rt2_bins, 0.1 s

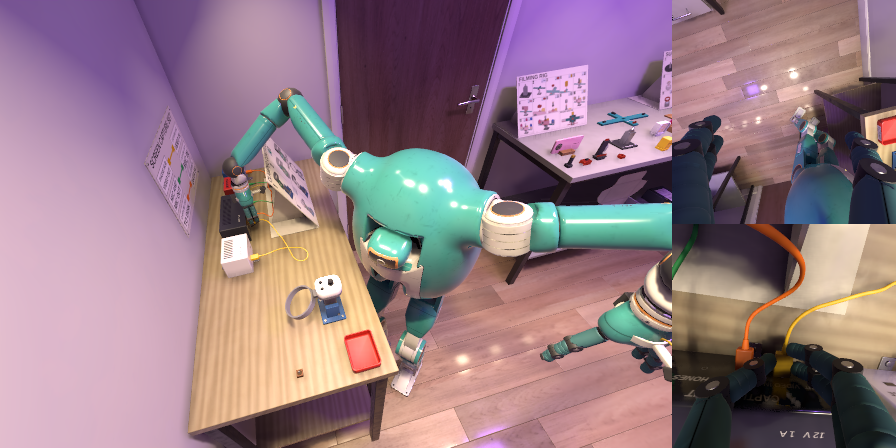R 163 -586 51, 1 7 -100, 47 88 6, 11, tips 0 -16 145, 12 10 146, -12 14 147. L 225 439 295, 0 0 -100, 53 -85 0, 126, tips 0 75 145, 12 -74 147, -12 -74 147. Base. Camera 635 239 837, -55 -47 -69, -59 80 -7

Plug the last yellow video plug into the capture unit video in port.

0 128 129 131 128 128 128 214 128 123 130 128 133 129 128 134 129 128 128 128 128 128 128 0 128 128 128 128 128 128 128 128 128 128 128 128
